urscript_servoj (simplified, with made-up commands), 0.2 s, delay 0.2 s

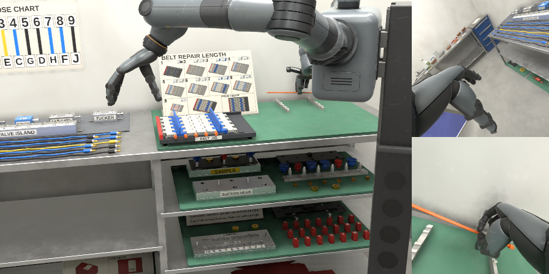R joints 41 105 -97 70 -130 20 -68, 334 -805 53, 17 -17 -97, 19 -96 20, 0, tips 17 36 108, 24 52 109, 6 44 70, -13 41 63. L joints 63 107 -59 105 -97 61 -135, 542 403 303, 0 0 -100, -92 -39 0, 96, tips 17 13 122, 29 -106 123, 6 -107 125, -18 -107 121. Torso joints 716. Base. Camera -86 1515 598, 35 -89 -31, -93 -35 -3
right: servoj([0.7165, 1.8243, -1.6899, 1.2212, -2.2608, 0.3452, -1.1935])
right: rq_move(255)
right: set_thumb([0.017, 0.036, 0.108])
right: set_index([0.024, 0.052, 0.109])
right: set_middle([0.006, 0.044, 0.070])
right: set_ring([-0.013, 0.041, 0.063])
left: servoj([1.1070, 1.8739, -1.0364, 1.8331, -1.7008, 1.0664, -2.3570])
left: rq_move(0)
left: set_thumb([0.017, 0.013, 0.122])
left: set_index([0.029, -0.106, 0.123])
left: set_middle([0.006, -0.107, 0.125])
left: set_ring([-0.018, -0.107, 0.121])
set_torso([0.716])
set_base([0.000, 0.000, 0.0000])

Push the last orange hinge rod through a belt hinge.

right: servoj([0.7704, 2.0165, -1.6315, 1.4476, -2.1721, 0.4937, -1.2943])
right: set_thumb([0.017, 0.038, 0.107])
right: set_index([0.025, 0.051, 0.108])
left: servoj([1.1070, 1.8727, -1.0365, 1.8319, -1.7011, 1.0667, -2.3573])
set_base([0.000, 0.000, -0.0005])
